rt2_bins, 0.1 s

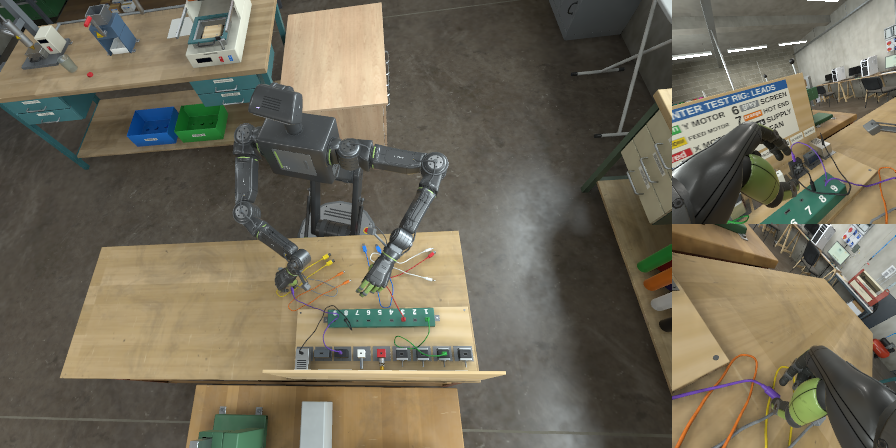R 532 58 36, 0 1 -100, 64 -77 -1, 10, tips 15 29 124, 15 64 125, 6 44 75, -10 40 66, -21 39 60. L 495 383 230, 43 -45 -78, -88 0 -48, 35, tips 15 -22 125, 24 -71 126, 6 -72 125, -10 -40 66, -21 -39 60. Base. Camera 818 578 1492, -38 -26 -89, -29 95 -15

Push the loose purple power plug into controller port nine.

0 128 128 124 127 129 127 228 128 128 128 128 128 128 128 128 128 128 128 128 128 128 128 128 128 128 128 128 128 161 128 128 128 128 128 128 128 128 128 128 128 128 128 128 128 128 128 128
